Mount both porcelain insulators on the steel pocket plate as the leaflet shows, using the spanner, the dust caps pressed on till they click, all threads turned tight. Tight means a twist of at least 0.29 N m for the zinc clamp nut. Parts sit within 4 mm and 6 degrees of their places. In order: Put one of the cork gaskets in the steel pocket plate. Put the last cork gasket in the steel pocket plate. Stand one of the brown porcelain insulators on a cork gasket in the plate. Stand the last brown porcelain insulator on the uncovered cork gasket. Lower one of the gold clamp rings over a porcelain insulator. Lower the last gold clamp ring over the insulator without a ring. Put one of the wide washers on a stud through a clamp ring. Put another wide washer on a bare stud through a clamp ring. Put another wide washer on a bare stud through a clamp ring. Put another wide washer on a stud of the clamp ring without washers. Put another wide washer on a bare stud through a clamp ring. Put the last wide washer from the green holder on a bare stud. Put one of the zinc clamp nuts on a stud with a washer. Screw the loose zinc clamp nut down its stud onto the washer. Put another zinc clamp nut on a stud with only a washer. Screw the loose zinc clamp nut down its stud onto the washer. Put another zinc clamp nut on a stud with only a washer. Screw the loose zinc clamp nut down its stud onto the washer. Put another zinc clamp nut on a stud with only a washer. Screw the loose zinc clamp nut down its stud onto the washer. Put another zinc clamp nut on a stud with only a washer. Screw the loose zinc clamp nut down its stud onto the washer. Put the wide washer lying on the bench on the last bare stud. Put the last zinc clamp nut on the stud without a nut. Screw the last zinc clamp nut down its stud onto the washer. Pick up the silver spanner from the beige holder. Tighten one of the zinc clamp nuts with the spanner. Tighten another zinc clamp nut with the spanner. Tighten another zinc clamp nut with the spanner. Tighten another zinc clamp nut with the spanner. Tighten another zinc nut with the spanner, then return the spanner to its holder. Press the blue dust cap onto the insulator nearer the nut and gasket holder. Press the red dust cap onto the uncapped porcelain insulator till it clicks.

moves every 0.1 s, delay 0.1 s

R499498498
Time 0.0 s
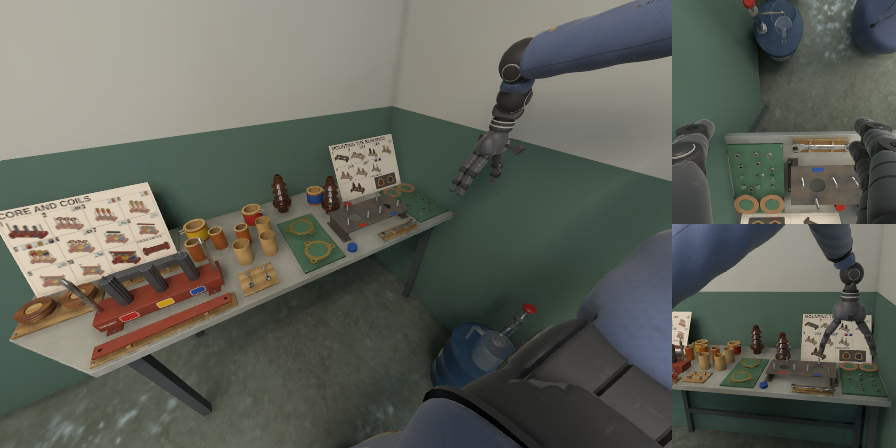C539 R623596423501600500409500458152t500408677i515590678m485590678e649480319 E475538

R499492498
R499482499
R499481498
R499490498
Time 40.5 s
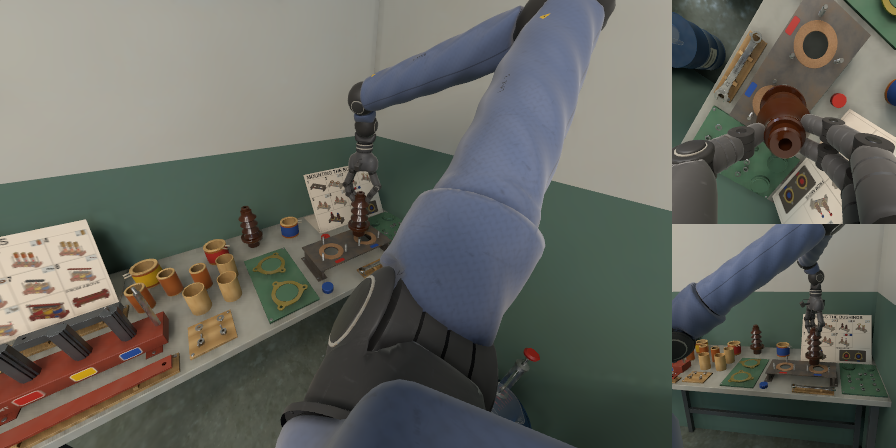C533 R528599453499600500410499543036t500469676i515528678m485527678e593479367 E432532

R512496498e501500499
Re498501503
R500496499
hold
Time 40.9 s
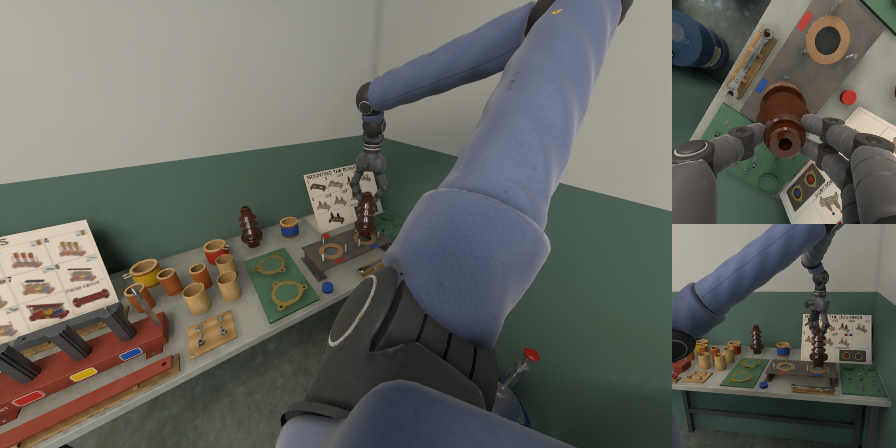C533 R532599453500600500410500543036t500469676i515528678m485527678e594478366 E432532

hold
hold
hold
R499496499
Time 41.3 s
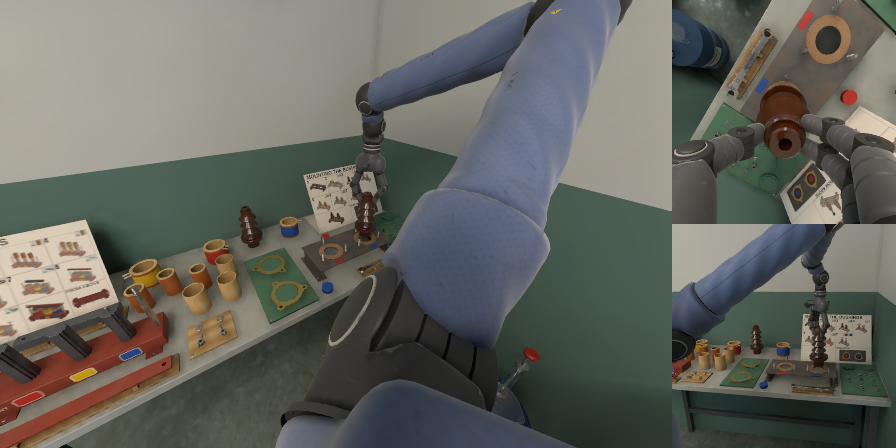C533 R532599453500600500410500543036t500469676i515528678m485527678e594478366 E432532

hold
hold
R500496498
hold
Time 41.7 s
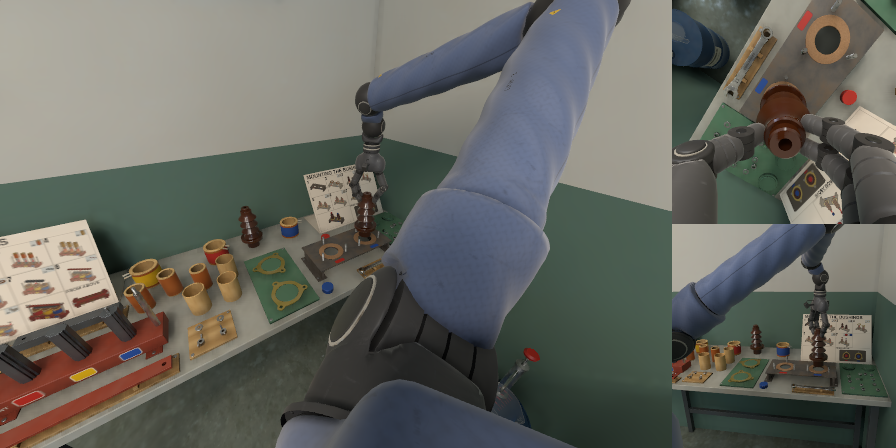C533 R532600453500600500410500543036t500469676i515528678m485527678e594478366 E432532

R501497498
R501499499
R501501499500500501500
R501502499
R501502498
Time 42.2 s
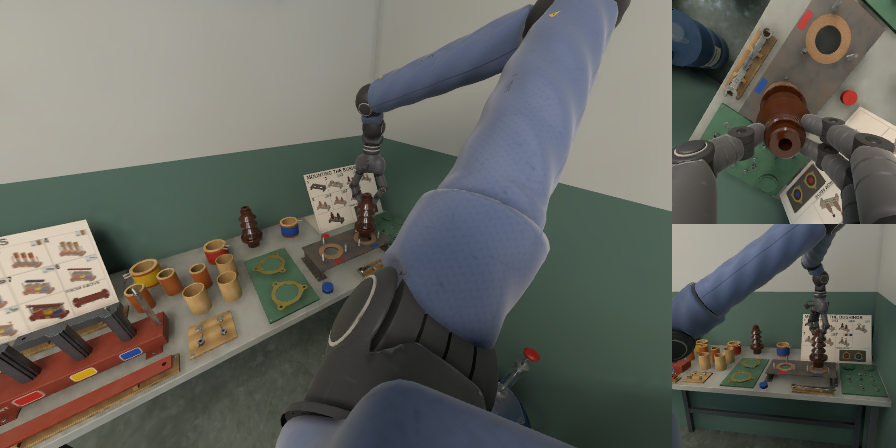C533 R532601453499600500410500543036t500469676i515528678m485527678e595480366 E432532

R501501498
R501501498
R500501498501500501500
R500501499
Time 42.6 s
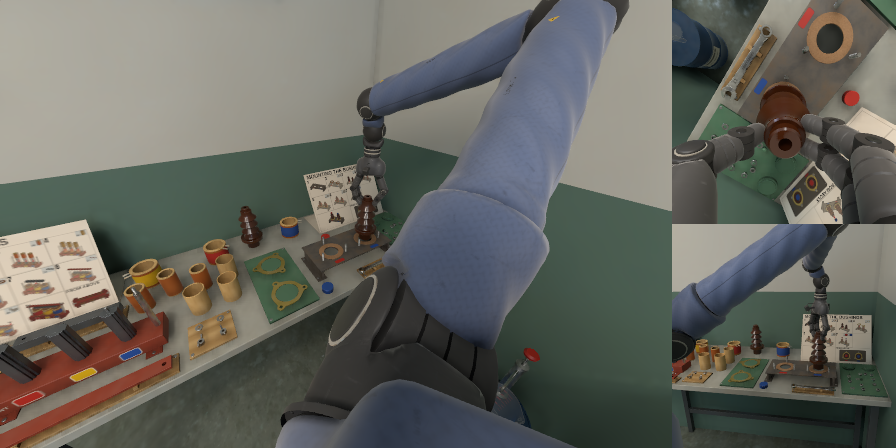C533 R532604453499600500410499543036t500469676i515528678m485527678e596481367 E432532

R501501499
R501502499
R501502498
R500502498
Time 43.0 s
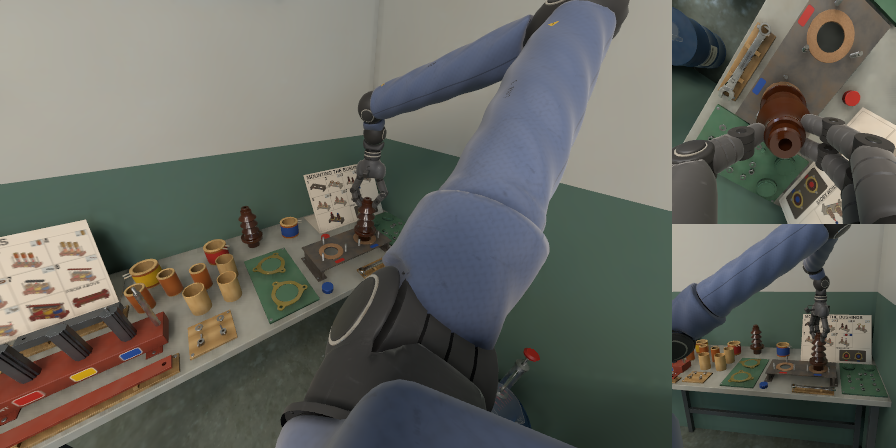C533 R532607453499600500410499543036t500469676i515528678m485527678e596482367 E432532

R500501499
R500501499
R500501498
R500502498
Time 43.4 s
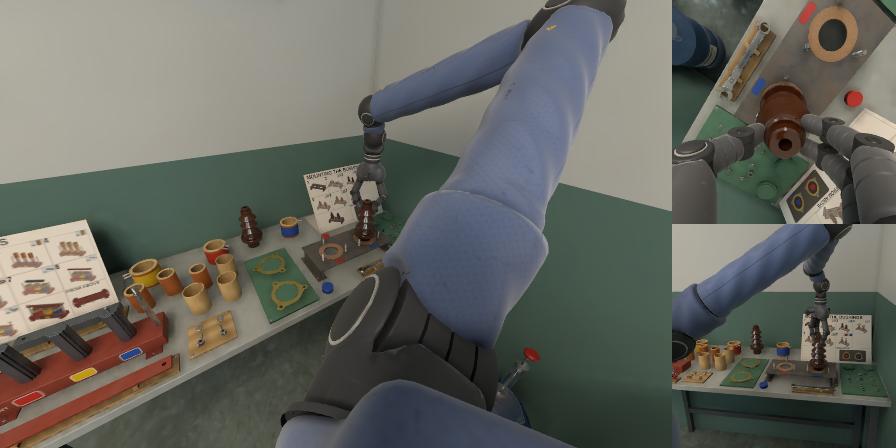C533 R532609453499600500410499543036t500469676i515528678m485527678e596483368 E432532

R501501499
R501501499
R501501499
R501502498
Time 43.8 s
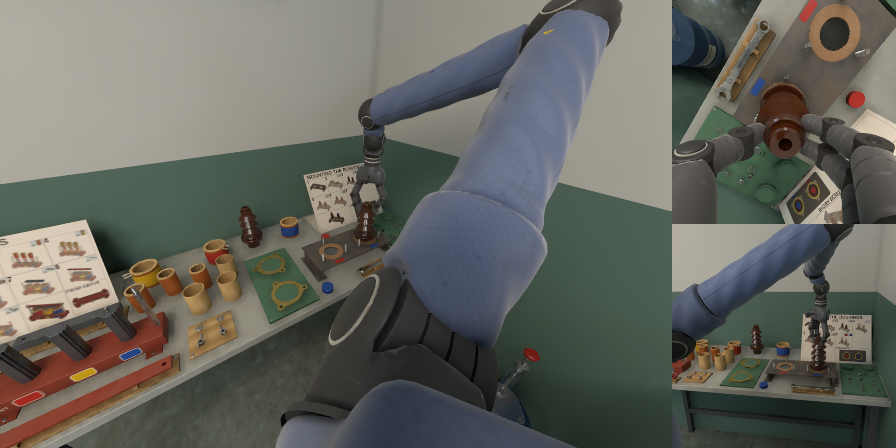C533 R532612453498600500410499543036t500469676i515528678m485527678e597485369 E432532

R500501498
R500501499
R500501499
R500501498
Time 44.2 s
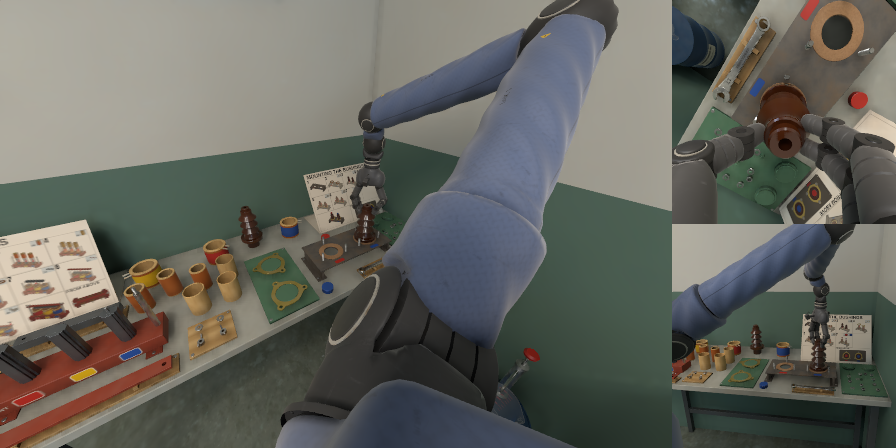C533 R532614453499600500410499543036t500469676i515528678m485527678e597486370 E432532

R500501498
R500496499
hold
hold
